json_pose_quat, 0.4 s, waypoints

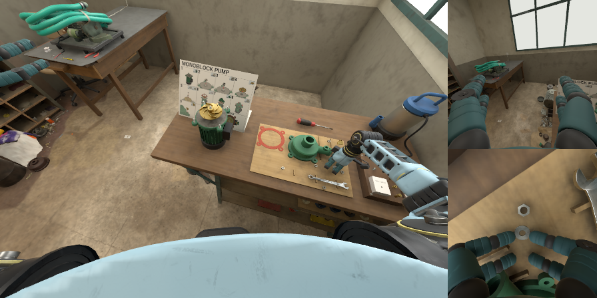R 406 -560 1, 0 0 -100, -64 77 0, 17, tips 19 -16 109, 19 17 109, -19 16 109, -19 -16 109. L 477 425 528, 100 4 -7, 3 -99 -14, 112, tips 19 66 131, 19 -66 131, -19 -66 131, -19 66 131. Base. Camera 121 -6 675, 53 -4 -84, -8 -100 0
{"right": {"position": [0.406, -0.560, 0.001], "rotation": [0.002, 0.343, -0.939, -0.002], "gripper": 0.017, "thumb": [0.019, -0.016, 0.109], "index": [0.019, 0.017, 0.109], "middle": [-0.019, 0.016, 0.109], "ring": [-0.019, -0.016, 0.109]}, "left": {"position": [0.477, 0.425, 0.528], "rotation": [0.062, -0.731, 0.036, -0.678], "gripper": 0.112, "thumb": [0.019, 0.066, 0.131], "index": [0.019, -0.066, 0.131], "middle": [-0.019, -0.066, 0.131], "ring": [-0.019, 0.066, 0.131]}, "base": [0.000, 0.000, 0.000]}

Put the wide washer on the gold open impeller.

{"right": {"position": [0.406, -0.560, 0.000], "rotation": [-0.001, 0.343, -0.939, 0.000], "gripper": 0.005, "thumb": [0.019, -0.012, 0.109], "index": [0.019, 0.012, 0.110], "middle": [-0.019, 0.009, 0.109], "ring": [-0.019, -0.010, 0.109]}}
